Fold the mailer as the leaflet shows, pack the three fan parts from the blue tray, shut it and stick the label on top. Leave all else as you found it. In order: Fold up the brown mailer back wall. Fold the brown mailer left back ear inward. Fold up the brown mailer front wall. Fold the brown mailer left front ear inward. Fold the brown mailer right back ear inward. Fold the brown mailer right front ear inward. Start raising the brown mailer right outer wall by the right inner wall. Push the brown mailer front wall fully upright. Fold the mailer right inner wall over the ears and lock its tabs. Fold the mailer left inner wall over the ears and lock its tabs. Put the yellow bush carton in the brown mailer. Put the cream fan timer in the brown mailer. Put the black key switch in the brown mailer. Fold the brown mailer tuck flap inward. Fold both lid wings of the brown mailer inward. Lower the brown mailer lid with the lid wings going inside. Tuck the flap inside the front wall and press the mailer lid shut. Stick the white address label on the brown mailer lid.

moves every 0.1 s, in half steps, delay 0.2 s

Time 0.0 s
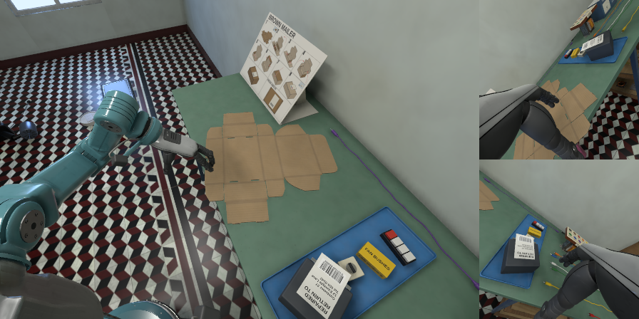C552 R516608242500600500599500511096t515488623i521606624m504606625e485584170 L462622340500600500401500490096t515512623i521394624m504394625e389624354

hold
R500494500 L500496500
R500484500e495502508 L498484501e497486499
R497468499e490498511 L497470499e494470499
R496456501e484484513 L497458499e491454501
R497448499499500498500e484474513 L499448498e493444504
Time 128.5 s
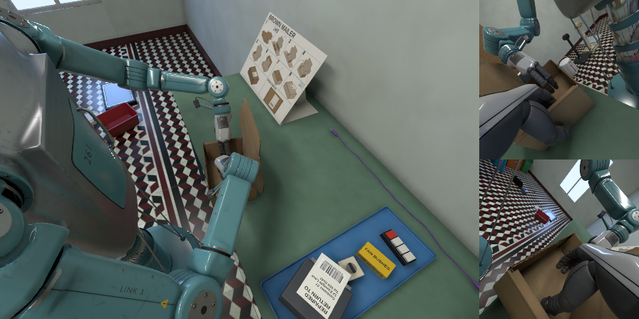C552 R485655353506600504465499594062t515508624i521585625m504585625e473611262 L481659387501600494481506598023t516468623i521430625m504429624e410602420

R503496501502522496500 L501504502506500501500t501488497i499510498m500505499
R503496501502518496500 L500504500508500502500t501487496i499511497
R503496501501512497500 L500506500511500502500t501486495i500512497m500505499
R500500500499506498500 L500508500511500502500t501484495
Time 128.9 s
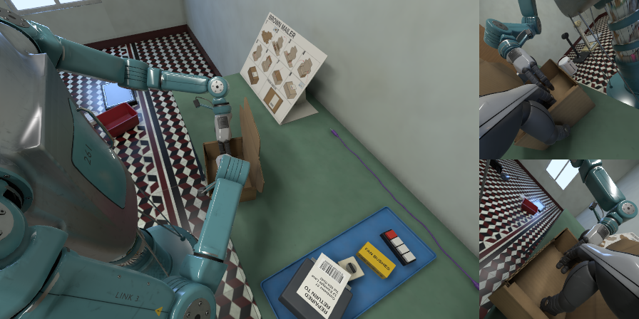C552 R486654353509599504479498598062t515508624i521585625m504585625e470613260 L481659387500600498481502598022t515468623i521431625m504430624e410601420

R500500500 L500508500511500502500t502483495i500513497m501506499
L501510502511500502500t502482494
L499510503508500502500t502480493i499513497
hold
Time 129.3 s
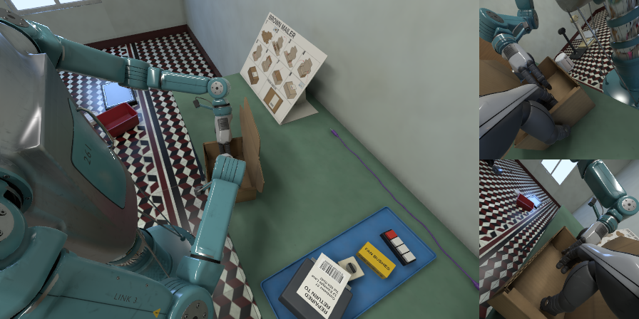C552 R486654353510599504481498598062t515508624i521585625m504585625e470613260 L481659387499600504481496598022t516468624i521432625m504431624e411601420

Lt501478491i499514496m500506498
hold
Lt502476491i499516496m500507498
hold
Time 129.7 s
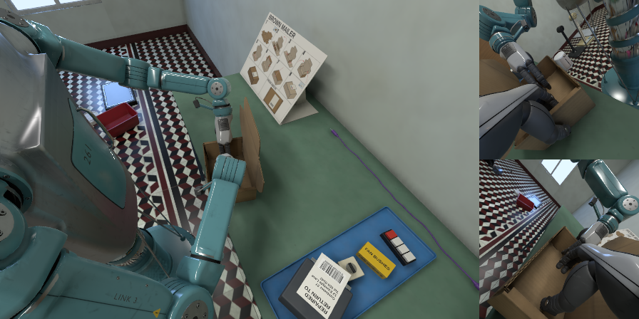C552 R486654353510599504481498598062t515508624i521585625m504585625e470613260 L481659387499600505481495598021t516468623i521432625m504431624e411601420

R501502502
L499510503t502475490i500516495
hold
hold
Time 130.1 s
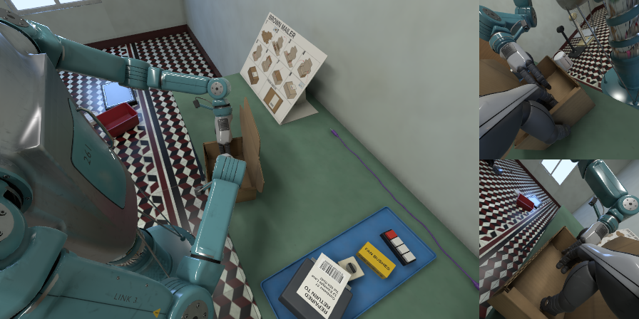C552 R486654353510599504481498598062t515508624i521585625m504585625e470613260 L481659387499600505481495598020t516468624i521433625m504432624e411601420

hold
hold
hold
hold
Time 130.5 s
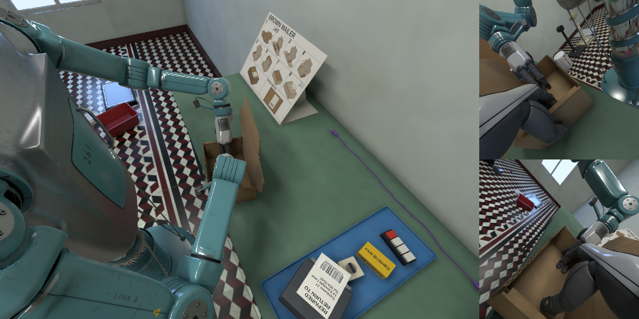C552 R486654353510599504481498598062t515508624i521585625m504585625e470613260 L481659387499600505481495598016t516466623i522435624m504434623e411601420

hold
hold
hold
hold
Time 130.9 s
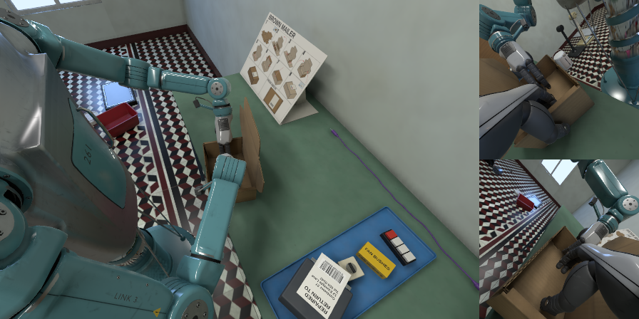C552 R486654353510599504481498598062t515508624i521585625m504585625e470613260 L481659387499600505481494598015t516465623i522436624m504435623e411601420

Li499511497
hold
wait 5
R496488505512500504500t500506500i500494500m500494500 L499506498
R489476509525500510500t500512500i500488500m500489500 L499504498
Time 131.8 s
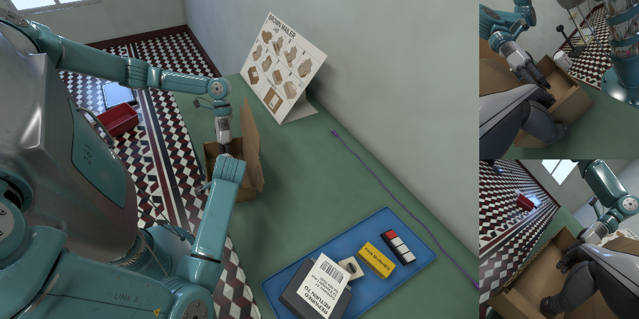C552 R486654353510599504481498598062t515508624i521585625m504585625e470613260 L481659387499600506481494598015t516465623i521436624m504435623e411600420

R486468511532500513500t500512500i500488500m500488500
R482466516535500513500t500511500i500488500m500488500 Lt502477490i499514496m500505499
R476464525538502511500t500510500i500490500m500495500
R471466536540502510500t500508500i500495500m500495500
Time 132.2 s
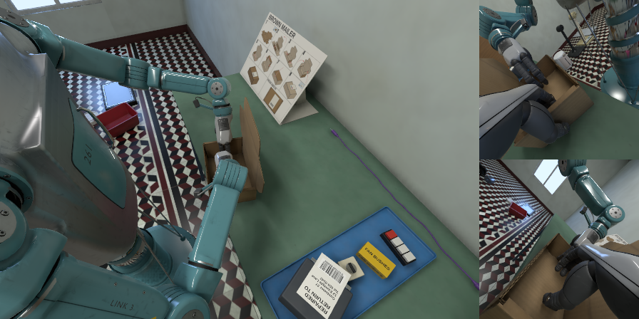C552 R483648356502597524481477595037t515520624i521572625m504572625e467615255 L481659387499600506481494598013t516464623i521436624m504435623e411600420

R467468545539504508500t500503500i500497500m500496500
R468472550538504507500t500499500m500499500 L501502497t502479491i499512496m500505499
R468484554535502506500t500504499i500495499m500498499
R472500559532502505500t500502500i500499500m500499500 Lt502483493i500513496m500505499
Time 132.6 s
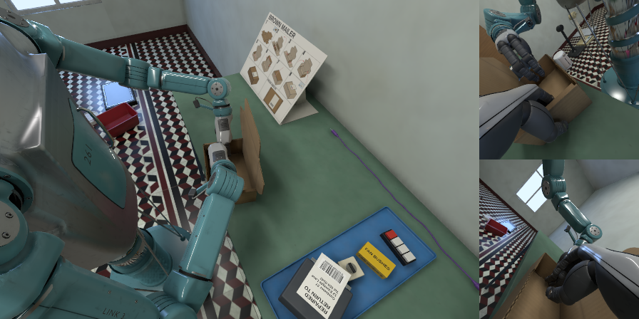C552 R476641366497587550486450586025t515526625i521566625m504567625e460618255 L481659387499600506481494598005t515458621i521439623m504438623e411601420

R478510557527502504500t500504499i500499499m500498499 L500500500
R482514550518502502500t500508498i500496499m500497499 Lt502482493i500514496m500506498
R491510530510500501500t499500500i500501500m500499500
Rt500498501i500502501 Lt502481492i499514495m500507498
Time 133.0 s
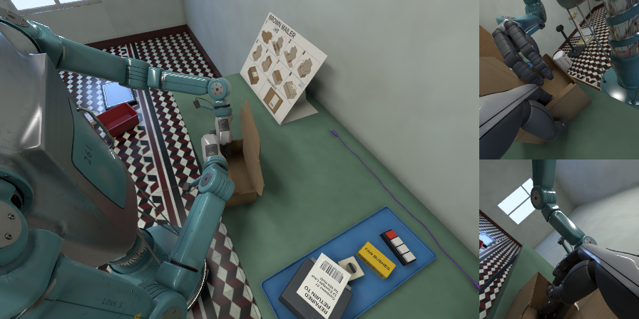C552 R471641378495576565489435575018t516531623i521563624m504565624e456621262 L481659387499600506481494598004t515458622i522439624m504438623e411601420

R500502500m500501501
hold
Rt500499500 Lt502480491i499515495m501508497
R500500500
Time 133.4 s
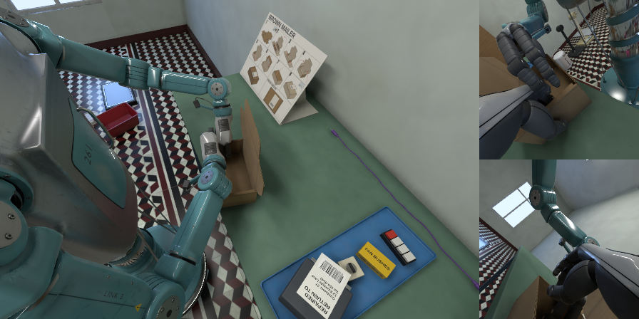C552 R471642379495575566488434574021t515529624i521565625m504565625e455622263 L481659387499600506481494598004t515458622i522440625m504439624e411601420

R500502500
R501510497
R499522496501502502500
R501528494
R499528496500502500500
R502526496
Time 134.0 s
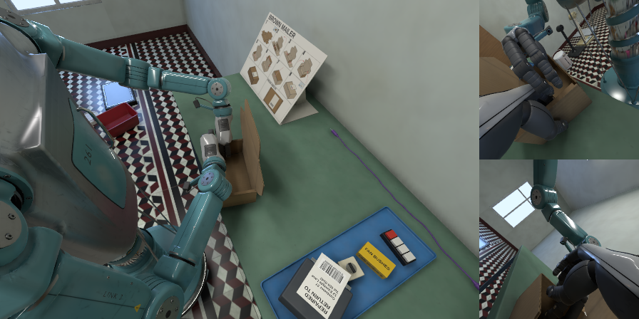C552 R471645379495574567489433574022t515528624i521565625m504565625e454622263 L481659387499600506481494598004t515458622i522440625m505439624e411601420

R501526494
R501532494
R501534497m500495499
R501532497i500495499m500492498 Lt503480491m500508496
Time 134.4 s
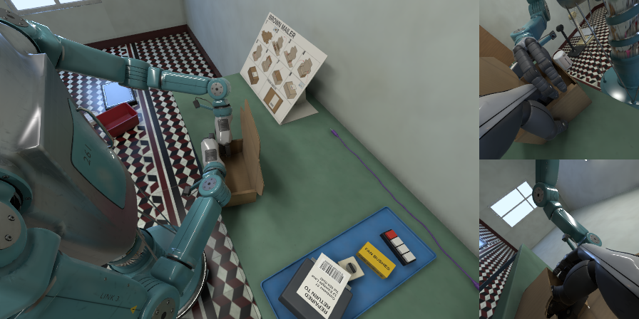C552 R471648378496573568490432573026t515528624i521568626m504570626e452623262 L481659387499600506481494598004t515458622i522440625m505439624e411600420

Ri500493499m500489498
Ri500491499m500487498
Ri500490498m500486497
Ri500489498m500485497
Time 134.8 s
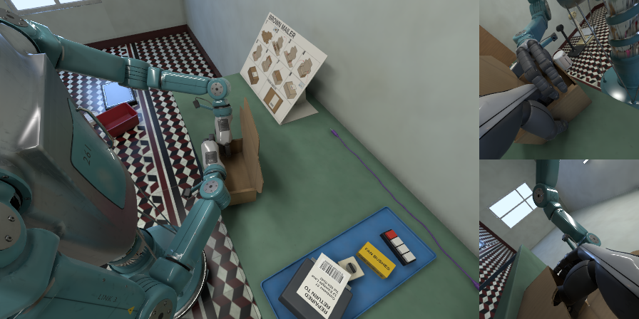C552 R471648377496572569489431571029t515528624i521571626m504573627e451623262 L481659387499600506481494598004t516459622i522440625m505439624e411601420

R500530500i500489498m500484496 Lt502484493i498512495
Ri500489498m500483496 Lt502487495i498510497m500506497
Ri500489497m500483495 Lt502489496i499508497
Ri500489497m500483495 Lt502491497i500507498
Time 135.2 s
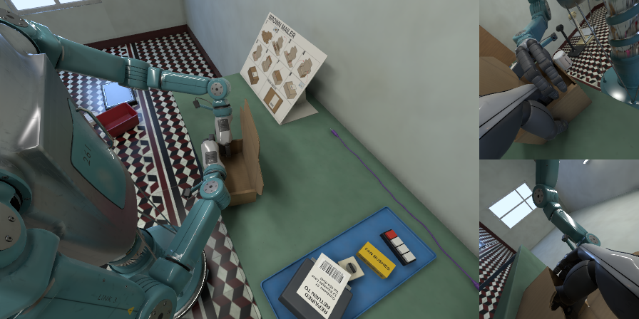C552 R471648378496572570490430571026t515528624i521568626m504570626e451623263 L481659387499600506481494598004t515459623i521440625m505439624e411601420

Ri500489497m500482495 Lm500505497
Ri500489498m500482495 Lt502492497i500506498
hold
Rm501482494 Lt502493498
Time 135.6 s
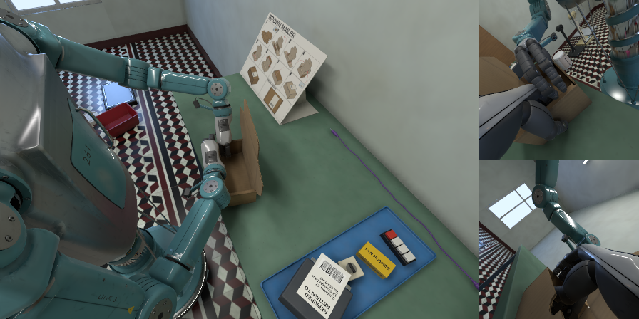C552 R471647378496572570490430571024t515528624i521566625m504568626e451623263 L481659387499600506481494598005t515459623i521440625m505439624e411601420

Ri500490497 Li499506498m500504498
R501534497 Lt502491497i499507498m500505498
R502524499m501482493 Lt502487495i499509497m500506497
R500510500m501482493 Li500510497m500507497
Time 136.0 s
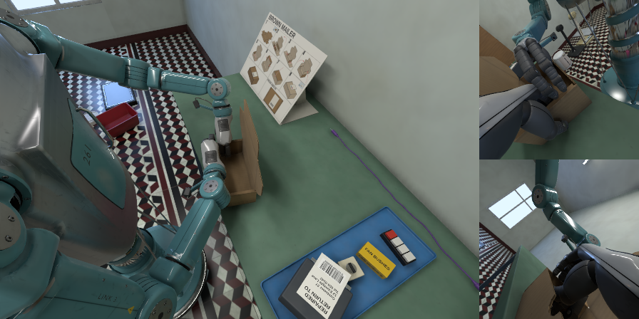C552 R471647378496572570490430571023t515528624i521565626m504567626e451623263 L481659387499600506481494598005t515459623i521439625m505439623e411601420

R500494500 Lt502486495i500510496
R501478494m500484493 L499500503500498500500t502487495
R504456483494500499500i499495499m499502501 L499500503500494500500m500508497
R507442467493500497500i500505501m499513505 L499500503500492500500
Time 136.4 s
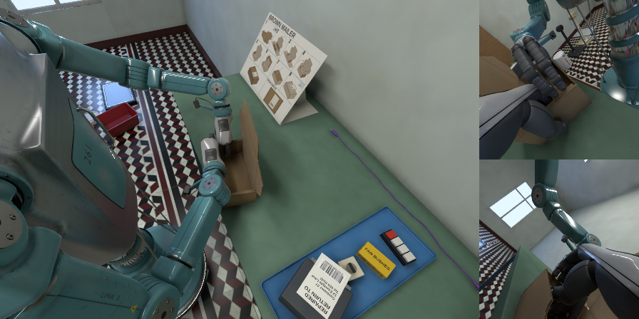C552 R471645378496574567490433573010t515528624i521557623m505551620e454622262 L481659387499600506481494598005t515459623i521440625m504439623e411601420

R515452438483502492500i500508502m500514505 L499500506500488500500
R523468414472502487500i500508502 L497500507500484500500
R527478402469504485500 L497500507499482498500
R527482399468504487500 L497500507499480498500
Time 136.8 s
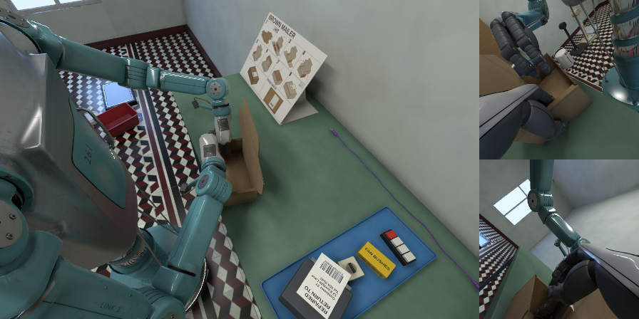C552 R474636366501581558487443581020t515528624i521563625m504564625e458618251 L480659388498600506473494596005t515459623i521440624m504439624e409601421

R524484398469508489500e507468431 L495500508499478498500
R524486398471512492500e502466430 L495500508498480501500e480500513
R524488398475516495500e495462427 L497500507498484501500
R526490397477520498500 L499500506500486500500
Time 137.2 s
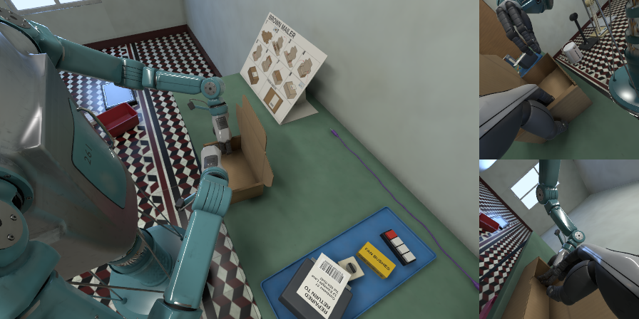C552 R480632344511591539488462592022t515528624i521565625m504565625e460612236 L479659389498600505459495591005t515459623i521440624m504440623e404602423

R525492395480524499500 L499500503499488498500
R526492397481526500500 L497500502500492500500
R530492399482526502500 L498500501500496500500
R538494404482528502500e483438437 L499502503500498500500
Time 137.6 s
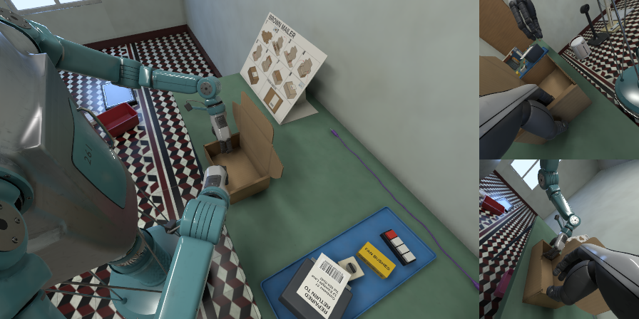C552 R485631324517595525501475597022t515528624i521565625m504565625e458601220 L479659390498600504452496588005t515459623i521440624m504440624e402602424

R548496412484530501500
R558498417485530503500 L500500500
R570500424488532503500
R580502429491532504500
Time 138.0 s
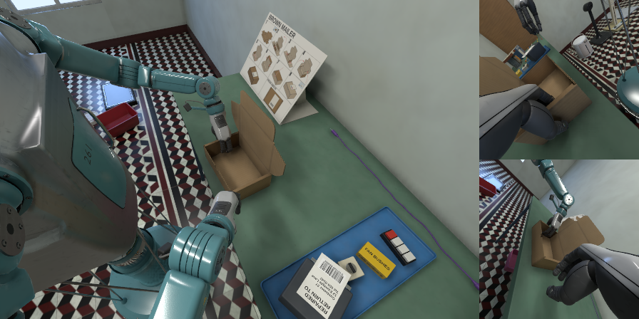C552 R495629302519598508524487596022t515528624i521565625m504565625e455588208 L479659391498600504451495587005t515459623i521440624m504440624e402602424

R585502433492534505500
R587500432492534505500
R588500433491534504500
R588502433491534504500
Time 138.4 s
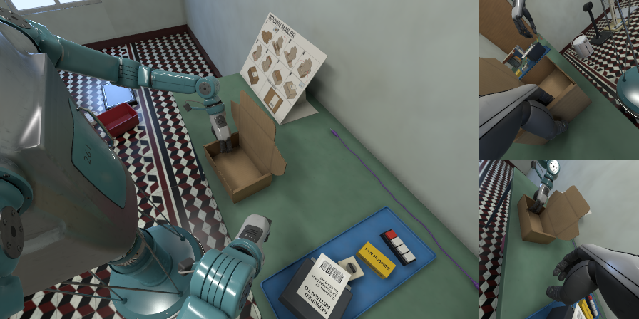C552 R513630287515599498546495588022t515528624i521565625m504565625e457582206 L479659390498600504451495587004t515459623i521440624m504440623e402602424

R588502433491534504500
R588502433491534504500
R588502433491534504500
R588502433491534504500
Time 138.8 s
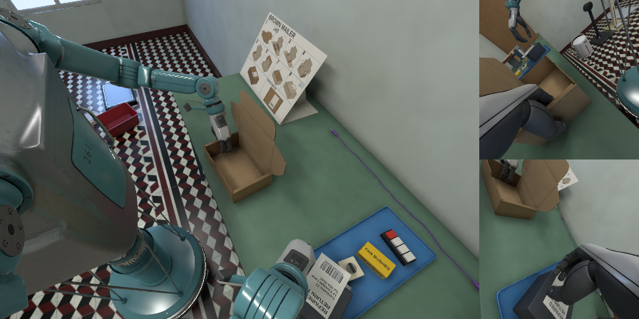C552 R529630275511599489564501577022t515528624i521565625m504565625e462581207 L479659390498600504451495587004t515459623i521440624m504440623e402602424

R588502433491534504500
R584502435492532503500
R573502443492528503500
R555500457495522503500
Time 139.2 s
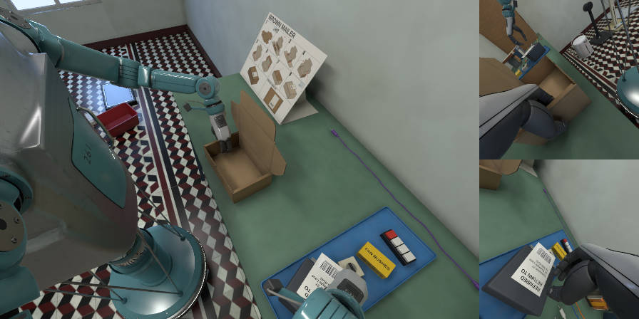C552 R547630260504598482581508558022t515528624i521565625m504565625e469583213 L479659390498600504451495587004t515459623i521440624m504440623e402602424

R531500478497512502500
Lt501487495i499509497m501508495
R500500500499500498500
hold
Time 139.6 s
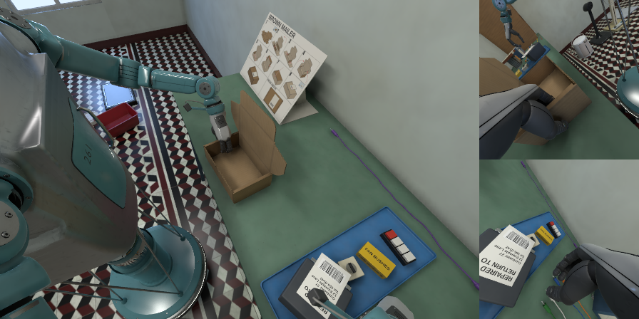C552 R556630253499598478587511547022t515528624i521565625m504565625e473584217 L479659390498600504451495587004t515459623i521440624m504440623e402602424

hold
hold
B501500501
B507497511
B517492528
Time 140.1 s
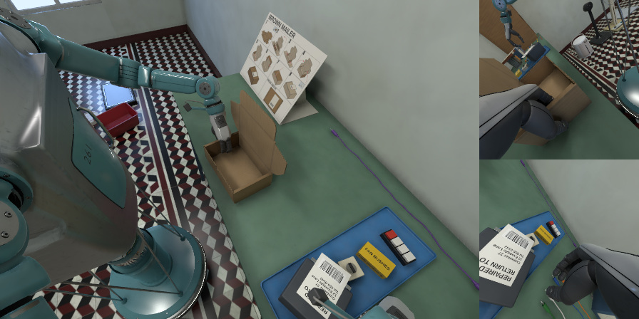C552 R557630254500598478587511548022t515528624i521565625m504565625e473584217 L479659391498600504451495587004t515459623i520440625m505440623e402602424

B527488545
B533486554
B532486554
B526488544
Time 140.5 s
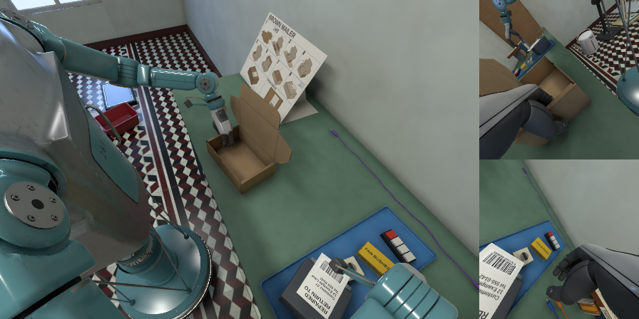C552 R577630278503598478580511559022t515528624i521565625m504565625e495584229 L481659403497600504439495579004t515459623i520440625m505440623e400602426

B516493526
hold
hold
hold
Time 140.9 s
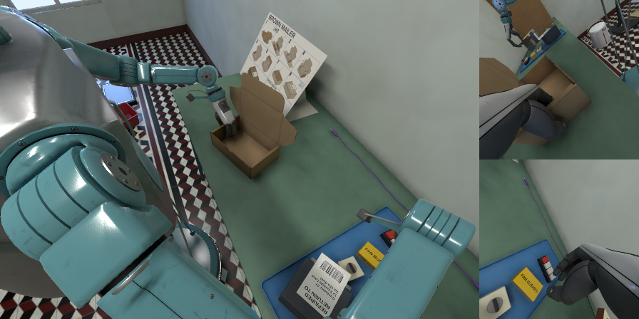C552 R585630291504598478576511564022t515528624i521565625m504565625e511584239 L482659410497600503434495575004t515459623i520440625m505440623e399602427

hold
R503502501
hold
hold
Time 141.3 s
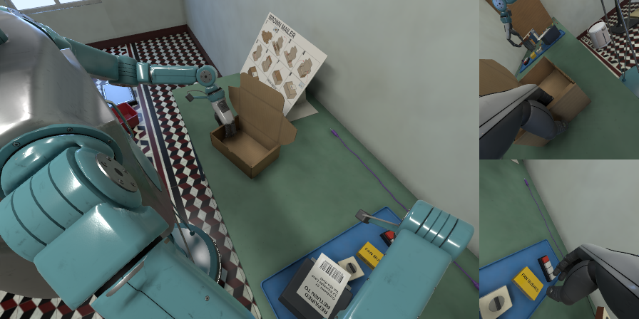C552 R585630291504598479576511564022t515528624i521565625m504565625e510584238 L481659409497600503434495575004t515459623i520440625m505440622e399602427

hold
hold
R500520500t500495500i500505500m500505500 L498500501500504500500t501489496i500508498m499507497
R501542502t500489500i500511500m500511500 L498500501500508500500t501491497i501507498m499506498
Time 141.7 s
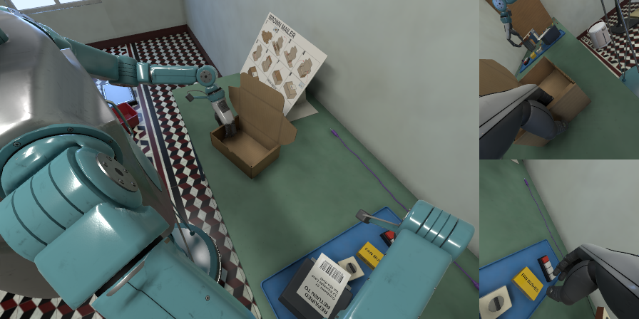C552 R585630291504598479576511564022t515528624i521565625m504565625e510584239 L481659409497600503434495575004t515459623i520440625m505440622e399602427

R501560502t500485500i500515500m500515500 L498500501500510500500t501492497m500505498
R501566502t500483500i500517500m500517500 L498500501500510500500t500492497i500506498
R501562502t500487500m500512500 Lm500504498
R501552502m500507500 L498500501500504500500t499492497m500503499
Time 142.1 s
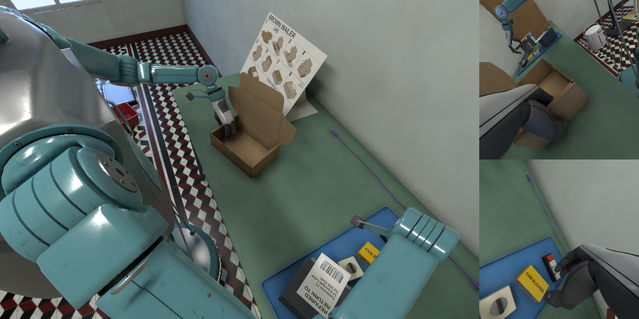C552 R585641291504598479576511564051t515514624i521581626m504580625e509589241 L481659410497600504439495579005t516460623i521440625m504441623e400602427

R501530502 Li500505498
R500512500
Lt499493498
hold
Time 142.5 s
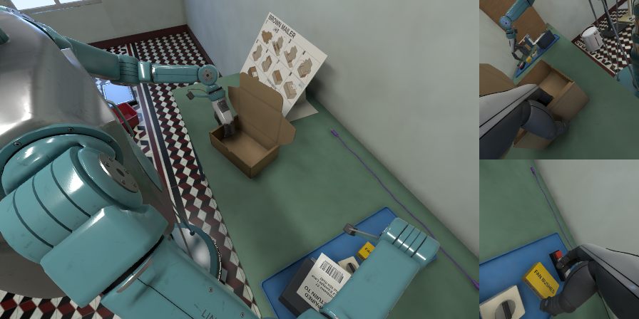C552 R585648291504598479576511564065t515506624i521587626m504587625e508591243 L481659410497600504441495580005t516460623i521439625m504440623e400602427

hold
R500500500500498500500
Lt499495498i500504499m500502499
R500506500 L500500500500496500500t500498500i500501500m500501500
R500512500 L502498499501492502500t500501500i500499500m500499500
R498516501 L502498499503488501500t500501500i500499500m500499500
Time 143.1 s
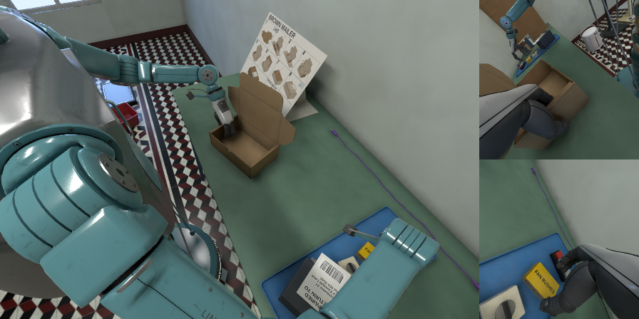C552 R585649291504598479575511565066t515506624i521587626m504587625e508592243 L481659410497600504440495580006t516460624i521439625m504440623e400602427

R498516501 L502496499503488501500t500502500i500498500m500498500
R500516500 L501482497502490499500t500502500i500497500m500498500
R500514500 L501462497501494497500t500508500i500494500m500494500
R500512500 L499434498499496496500t500515500i500489500m500487501
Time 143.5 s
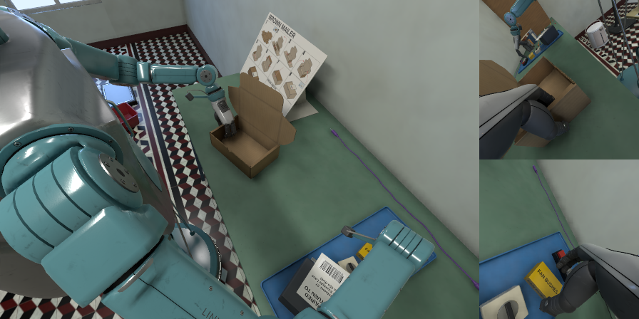C552 R585652291504598479575511565066t515506624i521587626m504587625e508593244 L481658410496600505434494575010t516462624i521437625m504438623e398602427

R500512500 L497412499499498491500t500520500i500484500m500484501
R500514500500502500500 L492406503498500487500t499519500i500485500m500484501
R500512500 L483416511499500484500i500492500m500491501
R500512500 L463440531504500476500m500497501
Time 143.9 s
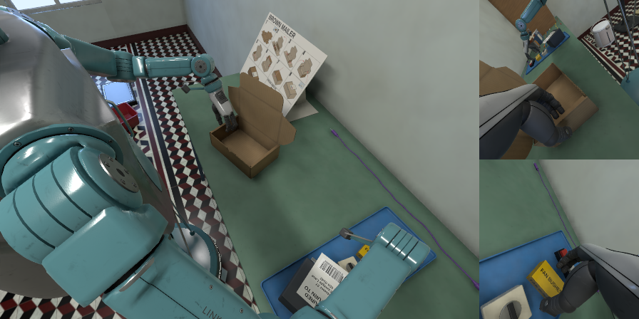C552 R585654291504598479575511565066t515506624i521587626m504587625e507594245 L481643409501600505432497573041t516479624i521423625m504424624e394598432

R500512500 L442464550507498467500
R498512501 L431476559508496461500
R498512501 L431478559508496461500
R500512500 L441482553507498467500
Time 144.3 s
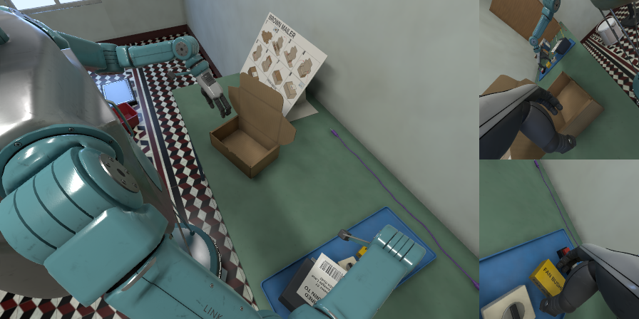C552 R585657291504598479576511564066t515506624i521587626m504587625e507595245 L473632417521597508432508573055t515488624i521418625m504418625e374594436

R500510500 L452486543506498472500
L471492526504498483500
hold
Ri501501500
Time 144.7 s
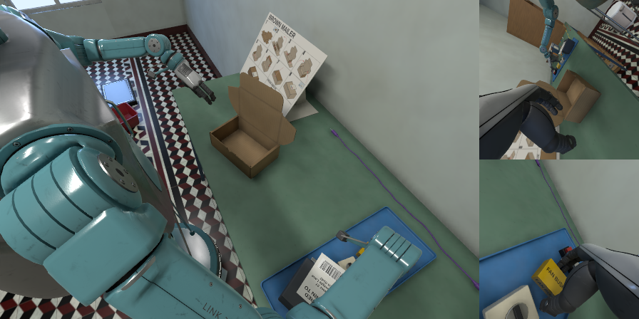C552 R585659291505598479576510564065t515506624i521586625m504587625e507596246 L461628427543589514434521572055t515488624i521418625m504418625e356587435

hold
Ri501502500
hold
Rt500504500i500498500m500497500
Rt500509500i500492500m500492500
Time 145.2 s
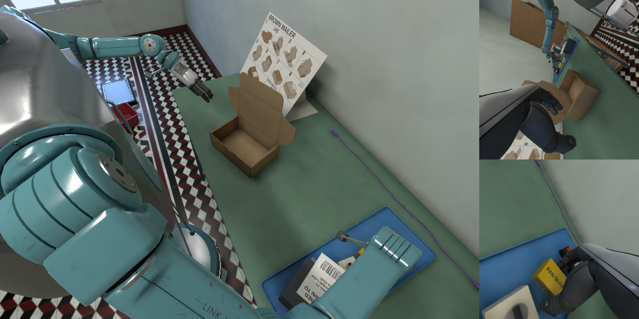C552 R585659291505598479576510564065t515506624i521586625m504587625e507596246 L461628427543589514434521572055t515488624i521418625m504418625e356587435

Rt500512500i500488500m500488500
R499504498t500512500i500488500m500488500
Rt500502500i500496500m500497500
Rt500503500i500498500m499500500
Rt500506499i500497499m500500499
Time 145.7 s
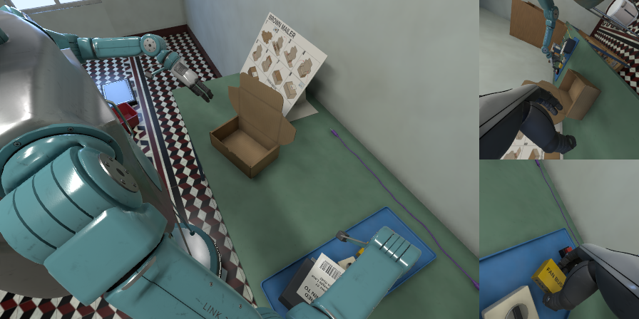C552 R585659291505598479576510564043t515517625i521576626m504575625e507596246 L461628427543589514434521572055t515488624i521418625m504418625e356587435

hold
R499500498t501508499i500494499m500497500
R499478498m500496500
R500454500t501506499
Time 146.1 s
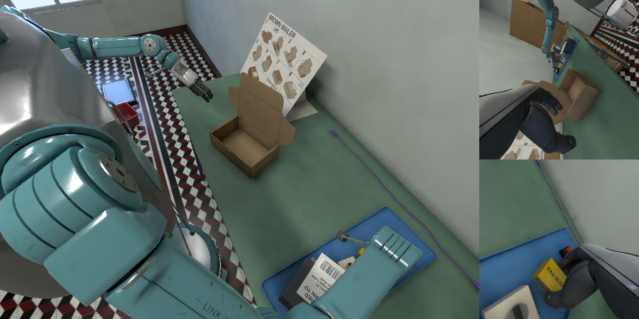C552 R585659291504598479576511564042t515519624i521576625m504576625e507596246 L461628427543589514434521572055t515488624i521418625m504418625e356587435

R501438502t500507499
R500442500
R500462500
hold
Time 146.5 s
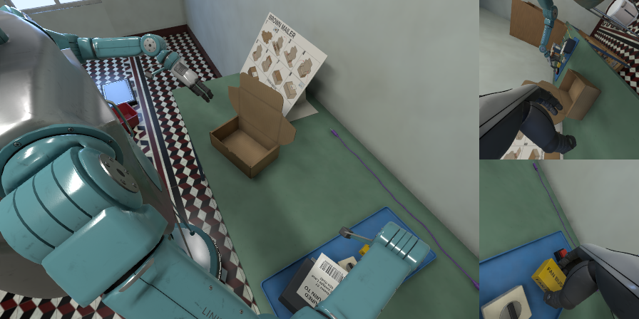C552 R585648291504598478576511564041t515519624i521575625m504575625e508592243 L461628427543589514434521572055t515488624i521418625m504418625e356587435

hold
hold
R487480513503492498500
R472460530507482496500
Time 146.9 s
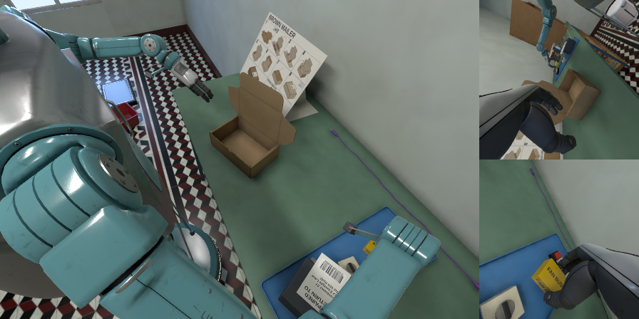C552 R585647291504598479576511564041t515518624i521575625m504575625e508591242 L461628427543589514434521572055t515488624i521418625m504418625e356587435

R456454546508474495500
R444464558508466495500
R437478565509462496500
R437492568509460499500
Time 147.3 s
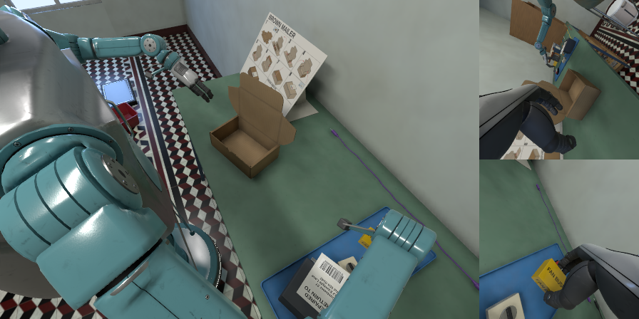C552 R578639298510598484567506574041t515518624i521575625m504575625e507588237 L461628427543589514434521572055t515488624i521418625m504418625e356587435

R437500568509460499500
R437500568509460499500
R435500566509460499500
R437498568509460499500
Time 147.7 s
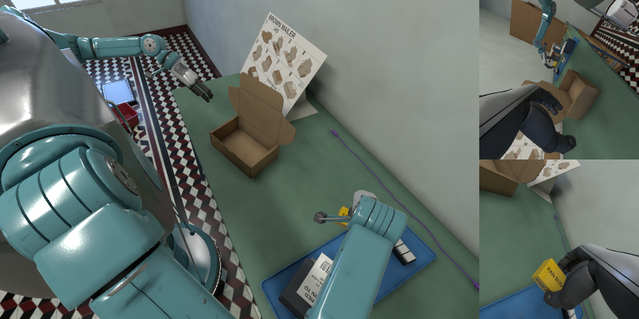C552 R565638313515599493543499590041t515518624i521575625m504575625e505589237 L461628427543589514434521572055t515488624i521418625m504418625e356587435

R437500568509460499500
R438500566509462499500
R438500566509462499500
R437500568507460500500
